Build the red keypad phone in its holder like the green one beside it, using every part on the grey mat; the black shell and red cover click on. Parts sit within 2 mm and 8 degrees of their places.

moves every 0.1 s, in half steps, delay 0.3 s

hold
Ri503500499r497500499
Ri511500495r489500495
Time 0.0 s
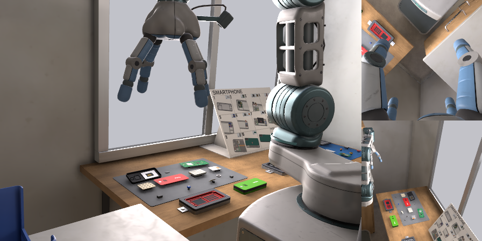C512 R496516399500600500422500437161t500407658i593500658m500593658r407500658e561460427

Ri518500490r482500490
Ri523500486r477500486
Ri515500490r485500490
Ri514500490r486500490
Ri509500492r491500492
hold
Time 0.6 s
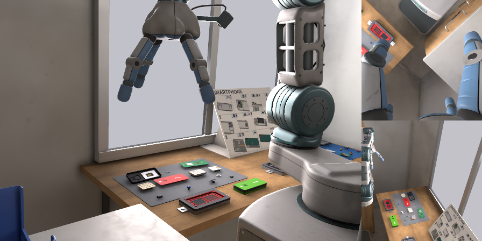C512 R496516399500600500422500437161t500407658i615500645m500593658r385500645e561460427

Rt500501500m500499500
R499506510500506500500t500512500i501500499m500488500r499500499
R497516525500514500500e511514495
R495528541500524500500t500511499m500489499e516530486
R496538551500532500500t500511499m500490499e514542480
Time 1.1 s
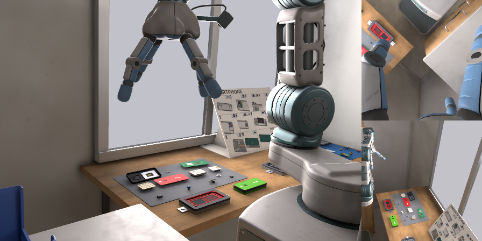C512 R496516400500600500421500439161t500410658i624500638m500590658r376500638e561460427

R491544557500536502500t500512500m500489500e510546485
R490552568500542502500t500512500m500488500e505556489
R489560582500550500500t500513500m500488500e499560490
R488568588500554500500t500512500m500488500e494564497
R486568588500554502500t500512500m500488500e489568509
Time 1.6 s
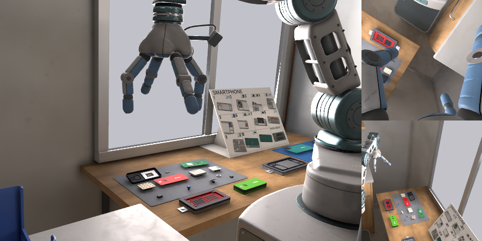C512 R494527414500600500406500465123t500430657i624500638m500572658r376500638e564471423

R488568590500554502500t500512500m500488500e485574514
R488570590500554502500t500512500m500488500
R486574588500554500500t500512500m500488500
R486576590500554500500t500512500m500488500
R486576590502552502500t500512500m500488500e478528539
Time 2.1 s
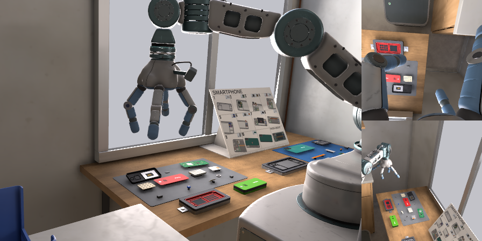C512 R490544436500600500401500510089t500448657i624500638m500556658r376500638e561485425

R486576588502552502500t500512500m500488500e479508547
R486578590502554502500t500512500m500487500
R486580588500554502500t500512500m500487500
R490566570500542502500t500505500m500487500
R493542547502528502500t500505500m500494500
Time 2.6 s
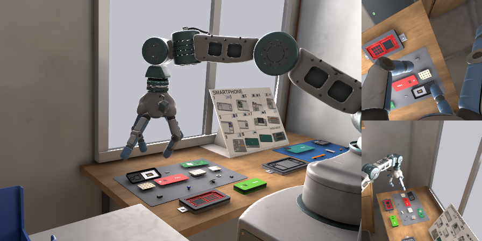C512 R487565459501600500418501557053t500467658i624500638m500539658r376500638e555496435

R495518523502514502500m500494500
R497506508t500503499i499500501m500496498r501500501
R498500502500500500500t500501500i500500499m500498500r500500499
Rt500502499i499500501m500497499r501500501
R500500498t500503499i496500504m500496499r504500504
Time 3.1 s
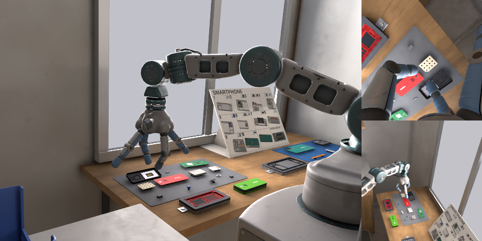C512 R485578473500600500438500578029t500477658i624500638m500525658r376500638e551503445

Rt500500501i501500500m500499500r499500500
R494516501t500499501
R482540502
R478552503
R482550504e485534506
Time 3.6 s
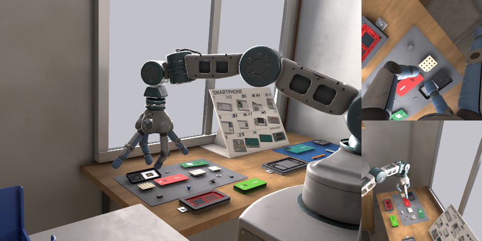C512 R485578473500600500438500578024t500479657i622500640m500521657r378500640e551503445

R490542503502502500500
R494536501
R496526498
R498516500
R500508500
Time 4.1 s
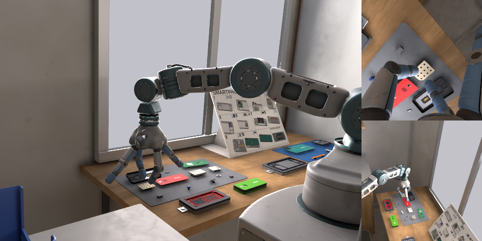C512 R480591474501600500438500578025t500478658i624500638m500522657r376500638e545511447

hold
hold
hold
Rt500505500m500496501
hold
Rt500506500m500495500
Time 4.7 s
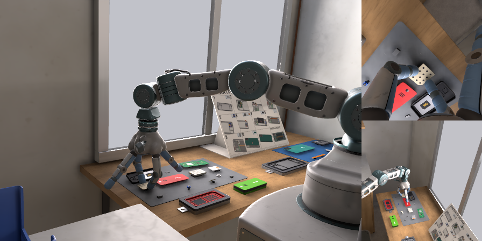C512 R480594474500600500438500579025t500478658i624500638m500522657r376500638e545512447

Rt500506499m500493499
Rt500501500m500493500
Rt500502499m500497499
Rt500505497i498500502m500494496r502500502
Ri495500504r505500504
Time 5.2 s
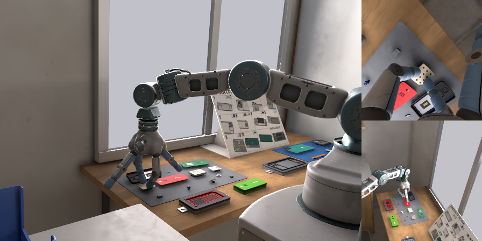C512 R480593474500600500438500579016t500482658i624500638m500517659r376500638e545512447

Ri494500505r506500505
Rt500505498i494500505r506500505
Ri493500505r507500505
Ri493500505r507500505
hold
R500500502i495500503r505500503
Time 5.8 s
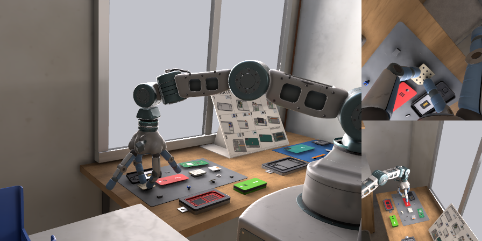C512 R480593474500600500438500578016t500483658i618500644m500518658r382500644e545512447

R500494502
R506482499
R523458491
R549444484
R584458474
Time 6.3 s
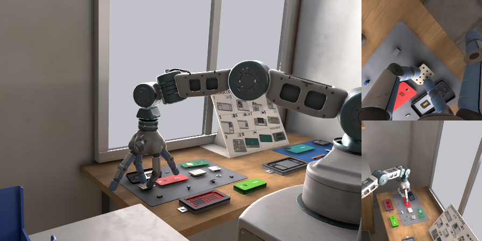C512 R480592474500600500438500578016t500483658i610500649m500518658r390500649e546511447

R607480465
R616492462498500500500e585422450
R616500462e576406461
R619508464e571406470
R611510465e558424479
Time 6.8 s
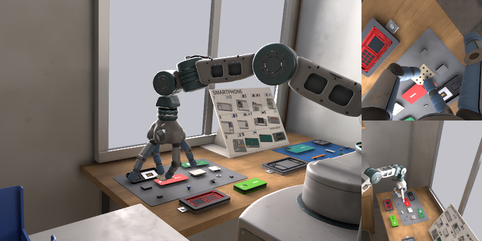C512 R500583468500600501438499579016t500483658i609500649m500518658r391500649e565495436

R582510474e541450487
R549508484e522474495
R521506493e506490501
hold
hold
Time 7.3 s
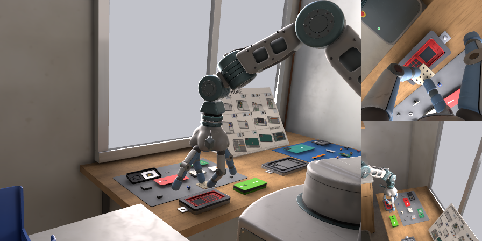C512 R526585460499600500438499578016t500483658i609500649m500518658r391500649e578477430

hold
R500516498
R502532498e485506514
R502534498e482504518
R500526500e485504514
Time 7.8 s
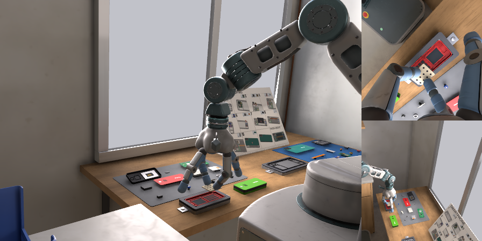C512 R528586459500600500438500579016t500483658i609500649m500518658r391500649e578478431

R500518498e489502509
R500510500e495498507
Re496500504
hold
hold
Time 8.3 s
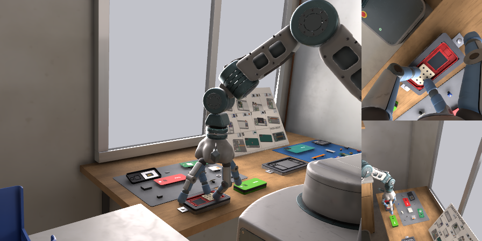C512 R528592459500600500438500579016t500483658i609500649m500518658r391500649e575478434

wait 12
R500500500
hold
hold
hold
hold
R500502500t500503499i503500499m500495498r497500499
R500504500t500500499i509500494m500498499r491500494
Rt500497500i513500490m500501500r487500490
Rt500496500i511500491m500502500r489500491
Rm500503500
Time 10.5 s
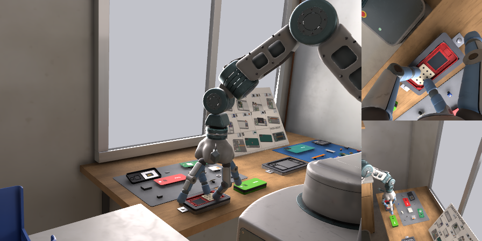C512 R528592459500600500438500579016t500483658i613500648m500518658r387500648e574478434

Rt500496501i504500497r496500497
Rt500496501m500504501
R502498498
R502490498t500496501m500505502
R500480500
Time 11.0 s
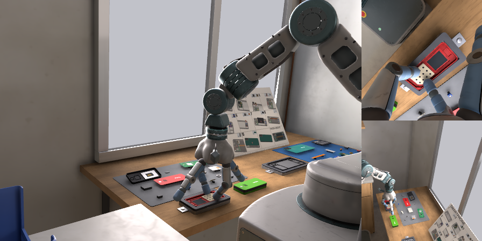C512 R528593459500600500438500579018t500481657i624500638m500518656r376500638e574478434

R502470516m500500501
R504466538500502500500t500501500m500498500
R510472571500504500500t500502500
R514482599500506500500
R517490615500506500500
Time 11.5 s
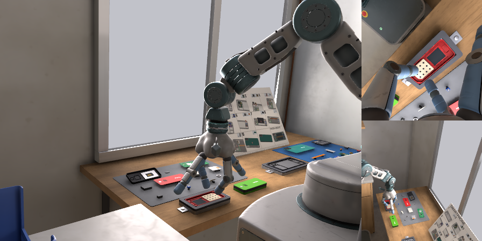C512 R529587462500600500439500579025t500478658i624500638m500522658r376500638e577476435

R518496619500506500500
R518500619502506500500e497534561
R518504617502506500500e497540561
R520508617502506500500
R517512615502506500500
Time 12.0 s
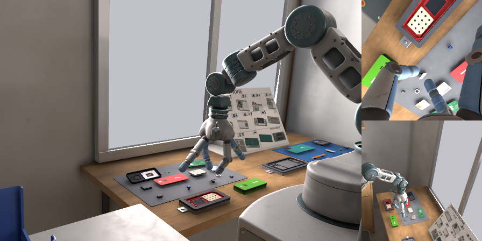C512 R533584492500600499443500582022t500480658i624500638m500520658r376500638e577481450

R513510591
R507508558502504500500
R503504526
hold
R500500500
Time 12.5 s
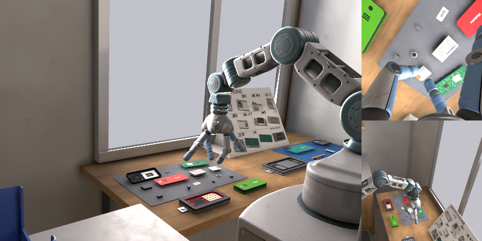C512 R537586518500600499446501584022t500480658i624500638m500520658r376500638e575491466

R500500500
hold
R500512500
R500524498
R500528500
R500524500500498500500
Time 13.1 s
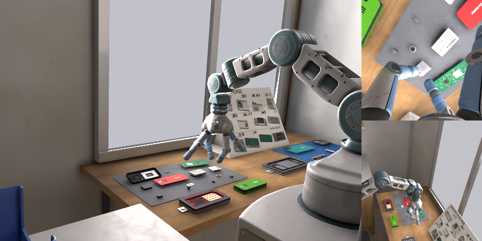C512 R536587519500600500447500585022t500480658i624500638m500520658r376500638e575491466

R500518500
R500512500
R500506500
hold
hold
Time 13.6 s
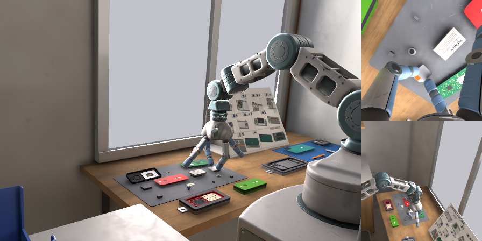C512 R537593519500600500446500584022t500480658i624500638m500520658r376500638e574494468

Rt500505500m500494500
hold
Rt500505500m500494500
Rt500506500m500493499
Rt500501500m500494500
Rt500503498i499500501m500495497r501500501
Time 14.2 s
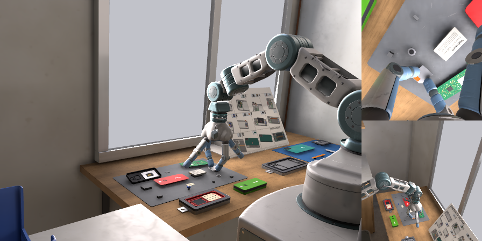C512 R537593519500600500446500584016t500483658i624500638m500517658r376500638e574494468

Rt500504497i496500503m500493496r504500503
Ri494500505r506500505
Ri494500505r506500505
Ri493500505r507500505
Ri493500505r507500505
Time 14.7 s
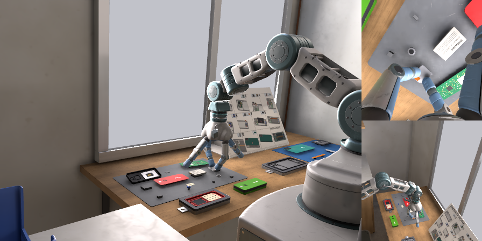C512 R536593519500600500446500584012t500484658i622500640m500515658r378500640e574494468

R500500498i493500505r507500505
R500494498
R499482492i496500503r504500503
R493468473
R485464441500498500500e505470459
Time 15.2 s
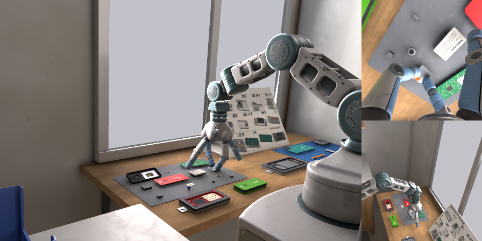C512 R536593519500600500446500584012t500484658i613500647m500515658r387500647e574494468

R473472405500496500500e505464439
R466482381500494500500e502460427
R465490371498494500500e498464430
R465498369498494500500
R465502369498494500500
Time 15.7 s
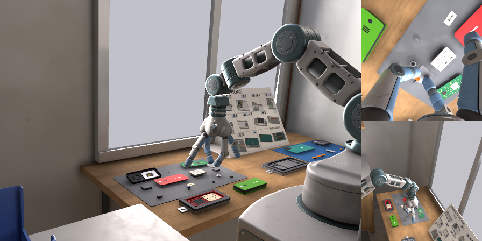C512 R533586507500600500445500584012t500484658i609500649m500515658r391500649e575487458

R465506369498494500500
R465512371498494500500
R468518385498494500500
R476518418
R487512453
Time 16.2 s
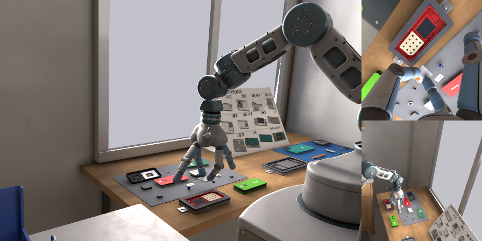C512 R524586471500600501440499580012t500484658i609500649m500515658r391500649e574478440

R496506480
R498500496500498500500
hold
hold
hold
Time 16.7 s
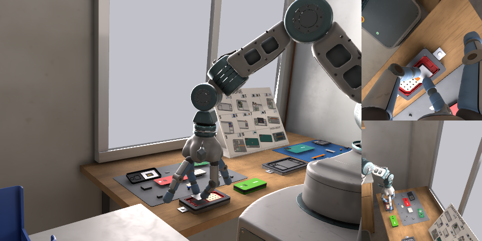C512 R519589452500600500438500579012t500484658i609500649m500515658r391500650e570477432

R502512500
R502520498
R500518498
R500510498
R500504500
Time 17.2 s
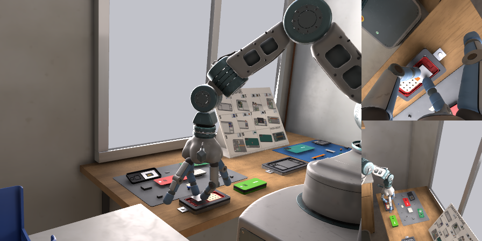C512 R519591452500600500438500578012t500484658i609500649m500515658r391500650e569478433

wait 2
Rt500504498i501500499m500494497r499500499
R500504500t500501499i507500495m500498498r493500495
Rt500498500i512500491m500503499r488500491
Rt500497500i512500491m500504500r488500491
Rt500496500i509500493m500505500r491500493
hold
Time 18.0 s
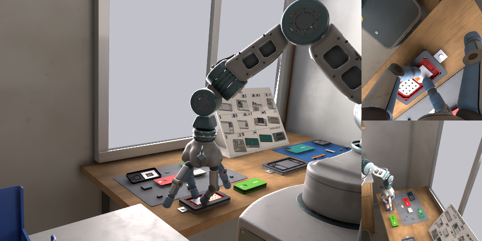C512 R519593452500600500438500578013t500484657i613500647m500515658r387500647e568478433

R502500500t500495501i502500498m500506501r498500498
R502498500
R500492500t500496502
R500482500t500500501m500499500
R500480500t500503499i497500503m500494498r503500503
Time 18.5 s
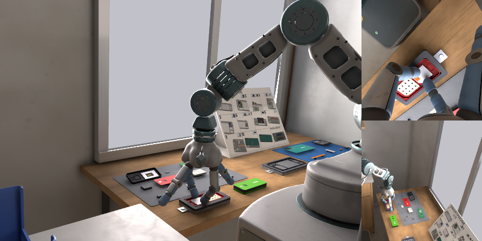C512 R519593452500600500438500578018t500481656i624500638m500518656r376500638e569478433

Rt500504498i495500505r505500505
Rt500501500i501500499m500501501r499500499
Rt500499501
hold
R495492511500494500500t500501500i501500499m500499500r499500499
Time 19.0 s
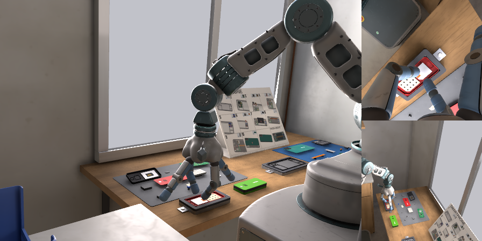C512 R519589452500600500438500578015t500482656i621500641m500516656r379500641e570477432

R487478528500480500500t500503498i498500502m500495498r502500502
R476472555500462500500t500502499i500500499m500498499r500500499
R464478585500440500500t500502499i498500502m500497499r502500502
R456488606500428500500i497500503r503500503
R452494610500424500500i495500504r505500504
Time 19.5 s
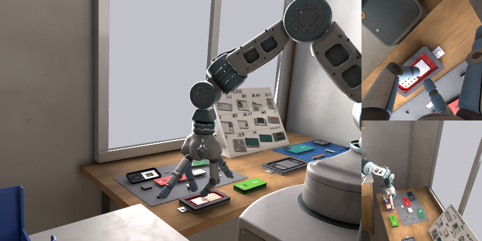C512 R517586456500600500430500571014t500483656i623500639m500516656r377500639e569477436

R452498610500422500500t500501500e459540563
R452502610502422500500t500500502i504500497m500502502r496500496e455550564
R454506608502422500500t500500501i503500497m500499500r497500497
R452510608502422502500t500498501i505500496m500502501r495500496
R459510593502434502500t500499500m500501501
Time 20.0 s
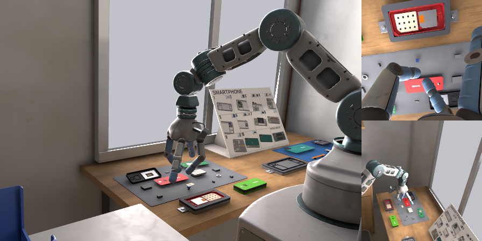C512 R506584481500600499402500518011t500484656i619500643m500514656r381500643e560483450

R471508564502456502500
R486502532502476502500t500501500
R495500511
R498500502502498500500
hold
